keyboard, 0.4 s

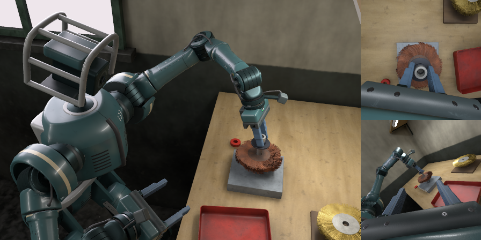R -28 698 624, 71 9 70, 64 34 -69, 73. L 239 785 936, 27 95 -14, -46 0 -89, 30. Base. Camera 1800, -1 60 80, 100 2 0

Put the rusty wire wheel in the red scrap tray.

R> d42 f34 w81 i14 e7 j15 x22 L> r41 w6 q1 x30
